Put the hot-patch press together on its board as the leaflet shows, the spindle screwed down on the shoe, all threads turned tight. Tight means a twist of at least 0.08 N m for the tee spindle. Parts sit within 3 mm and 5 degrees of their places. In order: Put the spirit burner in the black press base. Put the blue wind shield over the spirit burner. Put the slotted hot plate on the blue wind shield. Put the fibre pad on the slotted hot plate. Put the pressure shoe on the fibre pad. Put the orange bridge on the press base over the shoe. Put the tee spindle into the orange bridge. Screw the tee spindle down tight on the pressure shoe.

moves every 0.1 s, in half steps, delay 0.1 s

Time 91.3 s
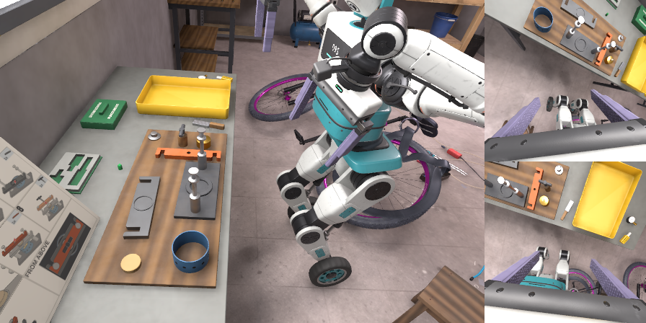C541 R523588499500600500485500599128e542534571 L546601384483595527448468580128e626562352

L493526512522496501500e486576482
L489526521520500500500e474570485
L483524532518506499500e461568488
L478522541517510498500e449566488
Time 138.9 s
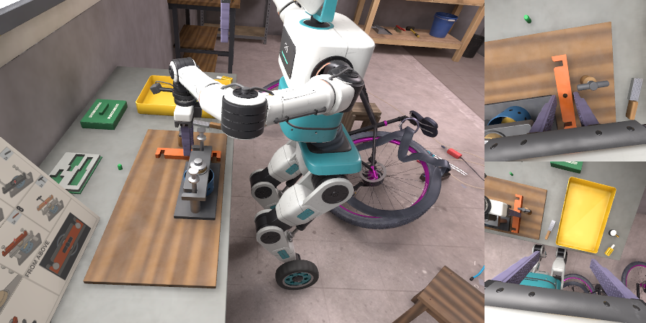C541 R491588514500600500494500600128e517538582 L468656439500600500501500600044e506579375

L498528499
L500524500
L500516500
hold
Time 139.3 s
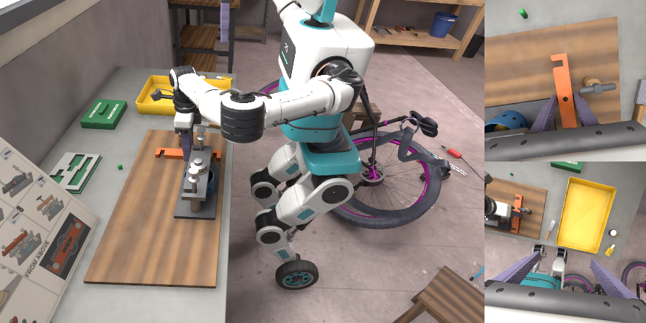C541 R491588514500600500494500600128e517538582 L467661439500600500501500600044e506582375

hold
L500500500500500500481
hold
hold
hold
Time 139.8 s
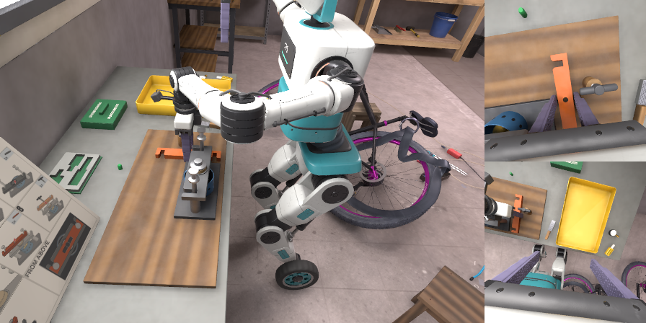C541 R491588514500600500494500600128e517538582 L467662439500600500501500600040e506582375

L500500500
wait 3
L500490500
L500474500
L499440502
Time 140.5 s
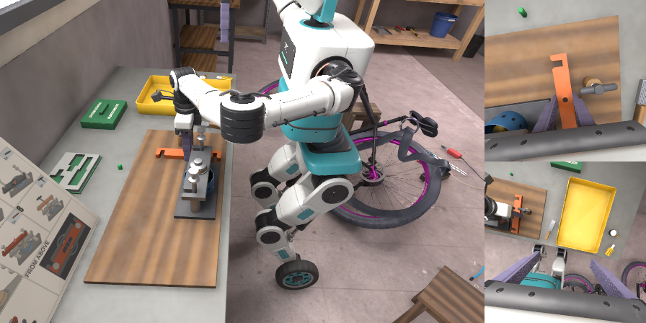C541 R491588514500600500494500600128e517538582 L468661439500600500501500600036e506582375

L499408502
L500388500
L502384497
L506386492e514444498
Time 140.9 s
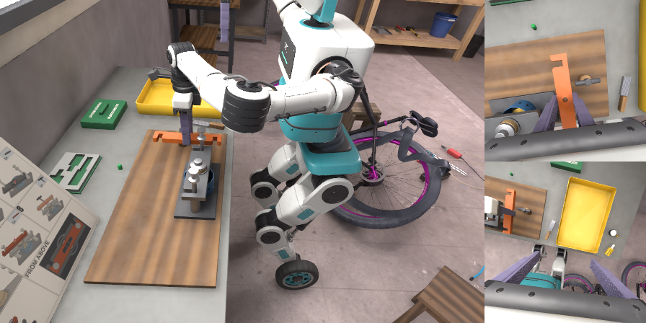C541 R491588514500600500494500600128e517538582 L468642439500600500501500600036e507575375

L511390486499498502500
L518402476499486502500
L525422471500470500500
L523446473500450500500
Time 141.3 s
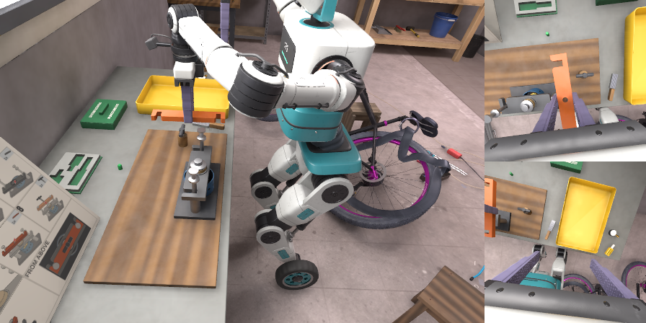C541 R491588514500600500494500600128e517537582 L471621435500600500494500600036e511565373

L520466477500432500500
L517478481500424500500e522484484
L517482481500424500500e522486484
L516484479500422500500e524484485
